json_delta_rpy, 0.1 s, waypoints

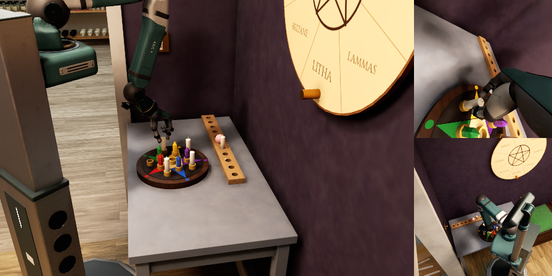R 391 -91 91, -4 -15 -99, 100 -7 -3, 14, tips 15 26 124, 16 67 126, 6 43 73. Base. Camera -519 -1061 782, 68 57 -46, 64 -77 1

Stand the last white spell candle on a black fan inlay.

{"arm": {"position": {"x": 9.3, "y": -7.5, "z": 27.2}, "rotation": {"roll": 0.0, "pitch": 0.1, "yaw": 0.0}, "grip": 0.17, "thumb": {"thumb_x": 0.0, "thumb_y": -2.0, "thumb_z": 0.0}, "index": {"index_x": -1.0, "index_y": 2.0, "index_z": -1.0}, "middle": {"middle_x": 0.0, "middle_y": 0.2, "middle_z": 0.3}}, "base": {"forward": -0.3, "left": 0.0, "turn_left": 0.0}}
